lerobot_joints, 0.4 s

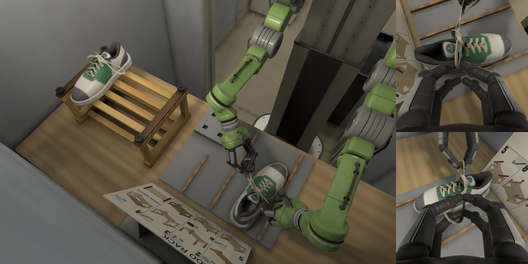R joints 1 -42 84 57 68 -89 49, 514 -43 136, 39 64 -67, 88 -47 7, 0, tips 18 -5 144, 18 8 143, -18 7 145, -18 -5 142. L joints 1 23 49 22 79 -134 30, 575 87 112, -21 -48 -85, -92 39 0, 0, tips 19 3 143, 18 -13 146, -18 -8 147, -18 8 146. Torso joints 748. Base. Camera 880 50 1024, -39 -30 -87, -55 84 -4
{"right_j1.pos": 0.8, "right_j2.pos": -41.8, "right_j3.pos": 84.4, "right_j4.pos": 57.1, "right_j5.pos": 67.9, "right_j6.pos": -89.3, "right_j7.pos": 49.4, "right_grip.pos": 0, "right_thumb_x.pos": 18.4, "right_thumb_y.pos": -4.8, "right_thumb_z.pos": 144.3, "right_index_x.pos": 18.4, "right_index_y.pos": 8.0, "right_index_z.pos": 143.0, "right_middle_x.pos": -18.4, "right_middle_y.pos": 6.6, "right_middle_z.pos": 144.6, "right_ring_x.pos": -18.4, "right_ring_y.pos": -4.7, "right_ring_z.pos": 142.0, "left_j1.pos": 1.1, "left_j2.pos": 23.3, "left_j3.pos": 49.0, "left_j4.pos": 21.5, "left_j5.pos": 79.5, "left_j6.pos": -133.9, "left_j7.pos": 30.4, "left_grip.pos": 0, "left_thumb_x.pos": 18.8, "left_thumb_y.pos": 2.6, "left_thumb_z.pos": 143.2, "left_index_x.pos": 18.4, "left_index_y.pos": -13.1, "left_index_z.pos": 145.8, "left_middle_x.pos": -18.4, "left_middle_y.pos": -8.4, "left_middle_z.pos": 147.0, "left_ring_x.pos": -18.4, "left_ring_y.pos": 8.0, "left_ring_z.pos": 146.2, "t1.pos": 748.0, "forward.pos": 0.0, "left.pos": 0.0, "turn_left.pos": 0.0}

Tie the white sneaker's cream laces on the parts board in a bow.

{"right_j1.pos": 0.8, "right_j2.pos": -41.4, "right_j3.pos": 84.1, "right_j4.pos": 56.7, "right_j5.pos": 67.8, "right_j6.pos": -89.0, "right_j7.pos": 49.2, "right_grip.pos": 0, "right_thumb_x.pos": 18.3, "right_thumb_y.pos": 4.3, "right_thumb_z.pos": 139.7, "right_index_x.pos": 18.4, "right_index_y.pos": -3.6, "right_index_z.pos": 137.1, "right_middle_x.pos": -18.4, "right_middle_y.pos": -2.9, "right_middle_z.pos": 140.1, "right_ring_x.pos": -18.4, "right_ring_y.pos": 1.5, "right_ring_z.pos": 139.5, "left_j1.pos": 1.6, "left_j2.pos": 23.1, "left_j3.pos": 49.4, "left_j4.pos": 21.3, "left_j5.pos": 79.7, "left_j6.pos": -134.5, "left_j7.pos": 30.4, "left_grip.pos": 0, "left_thumb_x.pos": 18.8, "left_thumb_y.pos": -4.2, "left_thumb_z.pos": 139.8, "left_index_x.pos": 18.4, "left_index_y.pos": 1.1, "left_index_z.pos": 139.0, "left_middle_x.pos": -18.4, "left_middle_y.pos": -8.3, "left_middle_z.pos": 147.0, "left_ring_x.pos": -18.4, "left_ring_y.pos": 8.1, "left_ring_z.pos": 146.2, "t1.pos": 748.0, "forward.pos": 0.0, "left.pos": -0.1, "turn_left.pos": 0.0}
